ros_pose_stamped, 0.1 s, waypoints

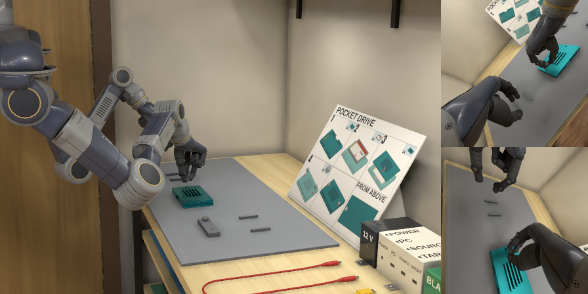R 497 97 62, -1 -1 -100, 69 72 -1, 6, tips 15 36 124, 25 55 126, 7 57 125, -10 43 56, -22 42 51. L 451 254 117, 0 0 -100, -95 31 0, 23, tips 15 -28 124, 24 -66 125, 6 -66 125, -10 -40 66, -22 -39 60. Base. Camera 110 -1536 575, 28 93 -25, 96 -29 0
right_pose: {position: {x: 0.4975, y: 0.0965, z: 0.0615}, orientation: {x: -0.372, y: -0.928, z: 0.005, w: 0.003}}
right_gripper: {position: 0.0055}
right_thumb: {thumb_x: 0.0149, thumb_y: 0.0356, thumb_z: 0.1239}
right_index: {index_x: 0.0248, index_y: 0.0553, index_z: 0.1258}
right_middle: {middle_x: 0.0067, middle_y: 0.0569, middle_z: 0.1248}
right_ring: {ring_x: -0.0101, ring_y: 0.0431, ring_z: 0.0558}
right_little: {little_x: -0.0219, little_y: 0.0419, little_z: 0.0506}
left_pose: {position: {x: 0.4509, y: 0.2542, z: 0.1168}, orientation: {x: -0.586, y: 0.810, z: -0.002, w: 0.000}}
left_gripper: {position: 0.0232}
left_thumb: {thumb_x: 0.0148, thumb_y: -0.0279, thumb_z: 0.1244}
left_index: {index_x: 0.0240, index_y: -0.0657, index_z: 0.1253}
left_middle: {middle_x: 0.0062, middle_y: -0.0664, middle_z: 0.1253}
left_ring: {ring_x: -0.0100, ring_y: -0.0403, ring_z: 0.0658}
left_little: {little_x: -0.0216, little_y: -0.0392, little_z: 0.0596}
base: {forward: 0.0000, left: 0.0000, turn_left: 0.000}

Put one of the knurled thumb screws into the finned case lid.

right_pose: {position: {x: 0.4980, y: 0.1092, z: 0.0538}, orientation: {x: -0.369, y: -0.929, z: 0.001, w: 0.002}}
right_gripper: {position: 0.0000}
right_thumb: {thumb_x: 0.0157, thumb_y: 0.0456, thumb_z: 0.1207}
right_index: {index_x: 0.0223, index_y: 0.0499, index_z: 0.1236}
right_middle: {middle_x: 0.0061, middle_y: 0.0519, middle_z: 0.1233}
right_ring: {ring_x: -0.0102, ring_y: 0.0433, ring_z: 0.0557}
right_little: {little_x: -0.0212, little_y: 0.0411, little_z: 0.0512}
left_pose: {position: {x: 0.4510, y: 0.2540, z: 0.1174}, orientation: {x: -0.589, y: 0.808, z: -0.001, w: 0.000}}
left_gripper: {position: 0.0236}
left_thumb: {thumb_x: 0.0148, thumb_y: -0.0276, thumb_z: 0.1245}
left_index: {index_x: 0.0240, index_y: -0.0659, index_z: 0.1253}
left_middle: {middle_x: 0.0062, middle_y: -0.0667, middle_z: 0.1251}
left_ring: {ring_x: -0.0101, ring_y: -0.0401, ring_z: 0.0657}
left_little: {little_x: -0.0210, little_y: -0.0394, little_z: 0.0587}
base: {forward: -0.0003, left: 0.0000, turn_left: 0.000}
